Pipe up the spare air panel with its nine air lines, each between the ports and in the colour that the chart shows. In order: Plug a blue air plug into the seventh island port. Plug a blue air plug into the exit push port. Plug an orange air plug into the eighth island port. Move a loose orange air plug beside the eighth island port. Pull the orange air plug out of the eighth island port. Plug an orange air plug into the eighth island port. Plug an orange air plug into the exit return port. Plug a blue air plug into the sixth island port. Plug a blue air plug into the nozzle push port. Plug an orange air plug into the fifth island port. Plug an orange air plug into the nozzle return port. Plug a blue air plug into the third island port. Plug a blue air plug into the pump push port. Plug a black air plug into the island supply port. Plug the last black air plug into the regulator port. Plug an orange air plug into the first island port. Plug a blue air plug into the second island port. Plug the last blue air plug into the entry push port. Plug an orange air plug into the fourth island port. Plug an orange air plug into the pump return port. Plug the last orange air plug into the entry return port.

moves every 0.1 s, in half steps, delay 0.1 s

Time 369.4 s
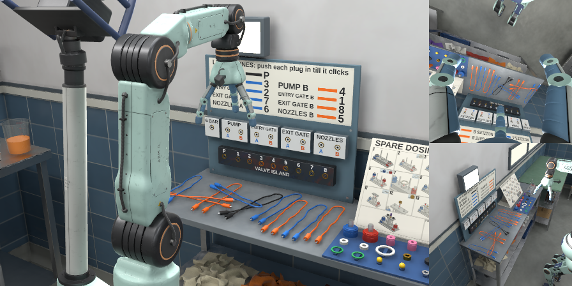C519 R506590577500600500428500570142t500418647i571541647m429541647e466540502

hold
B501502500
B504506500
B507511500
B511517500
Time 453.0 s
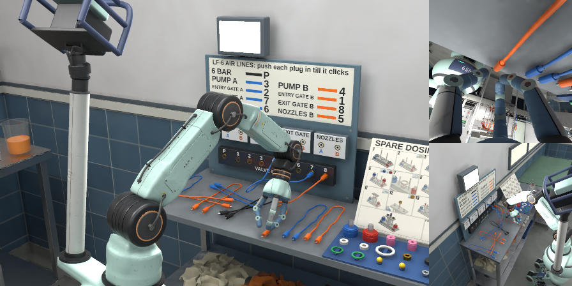C519 R537692616470582451581495442016t500468647i506503646m492504647e501594600

R502526502
R500522502
R498516500
R498514500
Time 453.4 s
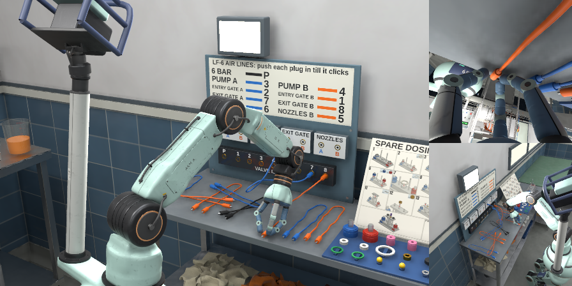C519 R537697617469582451579495440016t500468647i506503646m492504647e503597601

hold
R500510500
Ri499499499
Rt500497501
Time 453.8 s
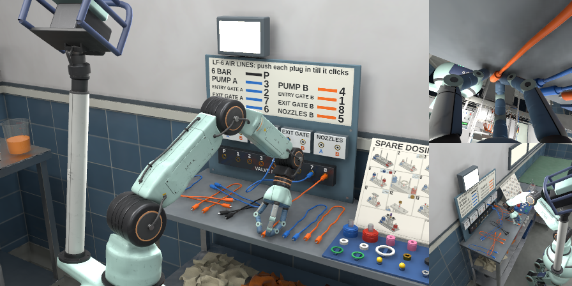C519 R537698617468582452580496440015t500470646i506504646m492504647e504597601

R502510498500500498500t500504501i498498501m505498500
hold
Ri498499501
R502510498t500505500
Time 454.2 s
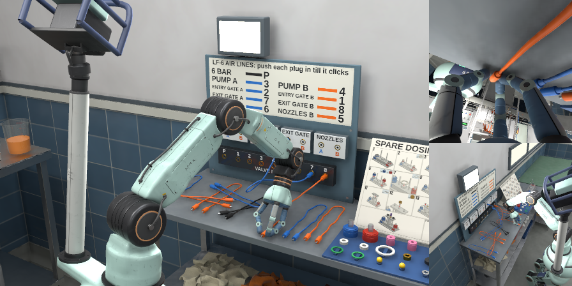C519 R537698617468582453580496440013t500471647i505503647m492503648e504597601

Rt500506500
hold
Rt500506500
Rt500506500
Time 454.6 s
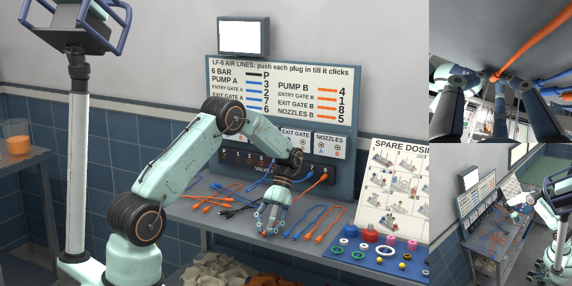C519 R537698617468582453580496440011t500473647i505503647m492503649e504597601

Rt500507500
Rt500508497i491495495m513494493
Rt500523489i474485478m530484476
Rt500534478i462478458m541477455
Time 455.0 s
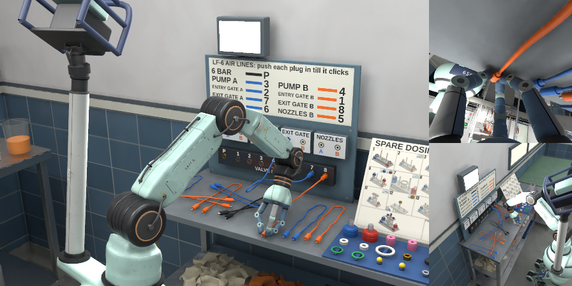C519 R537698617468582453580496440009t500476648i505503647m493503648e504597601

Rt500536475i459477450m544477447
Ri460477451
Rt500534477m543477448
Rt500533478
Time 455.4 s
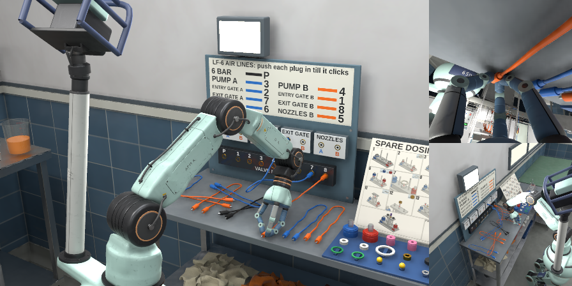C519 R537698617468582452580496440004t500480645i503503646m494502648e504597601

hold
hold
R500506500
hold
R498506500
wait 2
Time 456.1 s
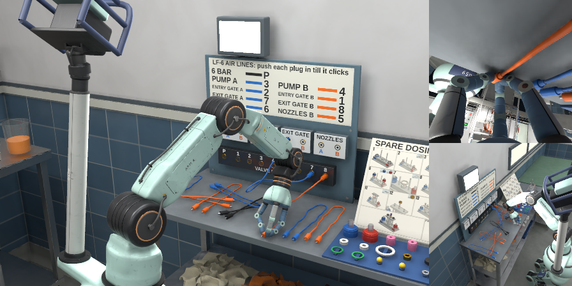C519 R537698617469582452580495440004t500481644i503503646m494502648e503597602

hold
R500502500
R500500500
hold
R500500500t500531480i462477455m542477452
Rt500526486i466479465m538480462
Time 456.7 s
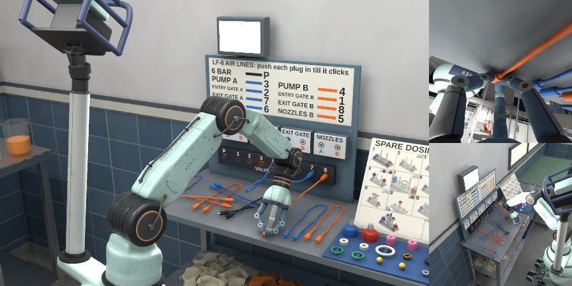C519 R537698617469582452580495440004t500480644i503503646m494502648e503597601

Rt500523487i469480469m536481466
Rt500506496i483489486m521489484
Rt500482499i502500499m499502499
Rt500482498
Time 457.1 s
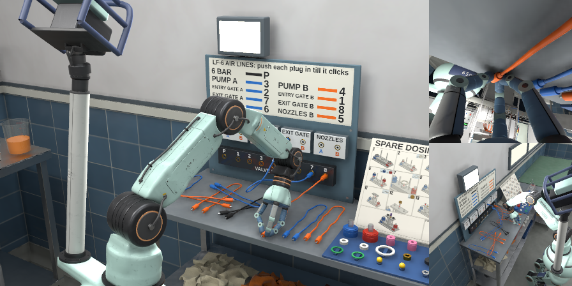C519 R537698617469582452580495440006t500478645i504502646m494501647e503597601

R500500500t500482497
Rt500494500
Rt500504502
Rt500508503
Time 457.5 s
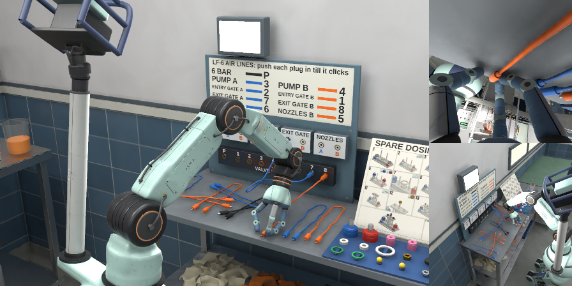C519 R537698617469582452580495440020t500461644i505503645m491503647e503597601

Rt500507503
Rt500504502
Rt500505502
Rt500506502
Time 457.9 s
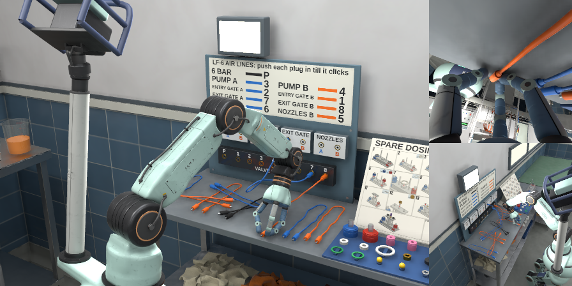C519 R536698617469582452580495440016t500468647i506503645m492504647e503597601

Rt500507501
Rt500505499
Rt500501498
Rt500496497
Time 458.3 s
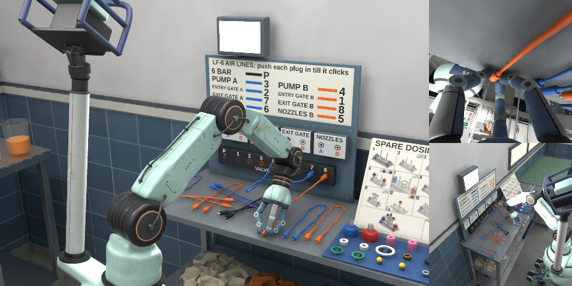C519 R536698617468582452580495440012t500473647i506503645m492504647e503597601

Rt500491497
Rt500489497
Rt500495500
R502500504t500501502
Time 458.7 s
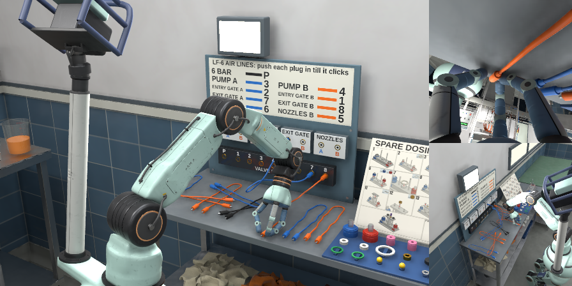C519 R537698617469582452580495440018t500464644i505503645m492504647e503597601

R505502506t500504503
R502506504
R500510500t500505502
Rt500507501
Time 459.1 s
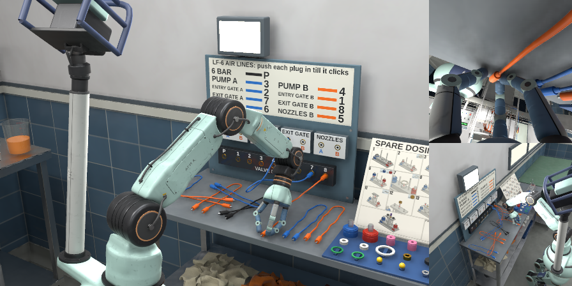C519 R537698618468582452580496440016t500467646i506503645m492504647e504597602

Rt500507501
Rt500507500
Rt500506499
Rt500503499
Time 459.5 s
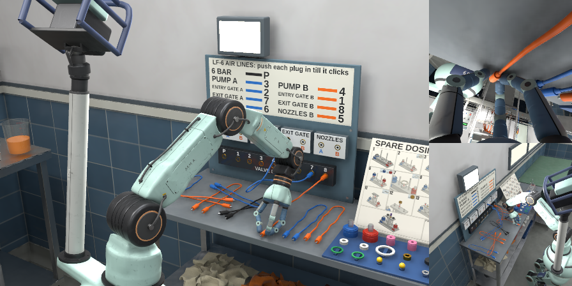C519 R537698618468582453580497440013t500471647i506503645m492504647e504597602

Rt500500498
Rt500497498
Rt500501500i499500501m505498499
Ri498499501
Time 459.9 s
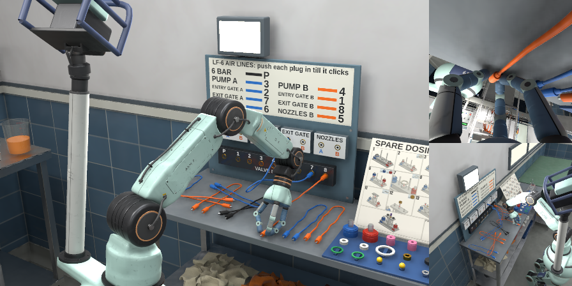C519 R537698618468582452580496440014t500470645i505503645m492504647e504598602

Rt500501501
Rt500503501i499499501
hold
Rt500504500
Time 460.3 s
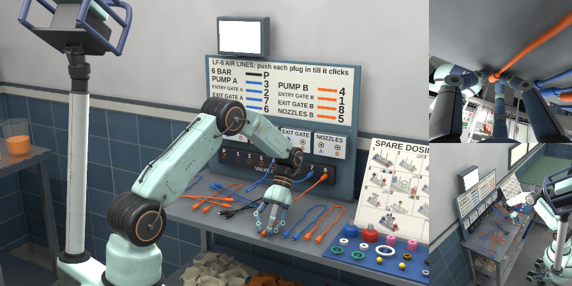C519 R537698618468582452580496440012t500471646i504502647m492503648e504597602

Rt500505500
hold
Rt500505500
Rt500505500
Rt500505500
Rt500505500
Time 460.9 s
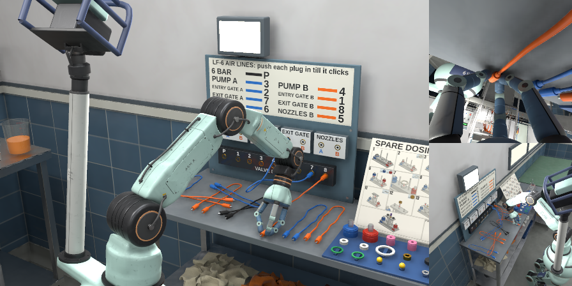C519 R537698618468582453580496440010t500474647i504502647m492503648e504597602

Rt500512495i485492489m518491488
Rt500526486i470483472m534482470
Rt500536476i460477451m543477450
R500506498m543478450
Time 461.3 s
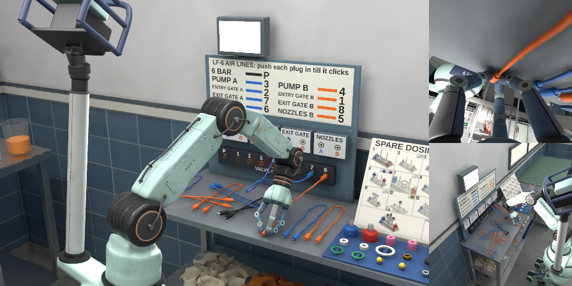C519 R537698618468582452580496440006t500477645i503502646m493501647e504598602

Ri461477452
Rt500532479
R500504500t500531480
hold
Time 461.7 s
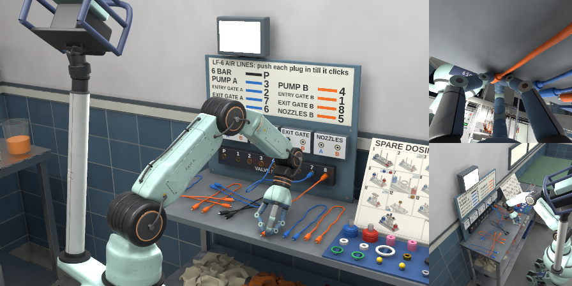C519 R537698618469582452580495440004t500480644i502503646m493501647e504598602

hold
R500484500
R500462500502498502500
R500438500513484507500t500529482i463477456m541479454
R500422500523468512500t500524487i467480466m537481464
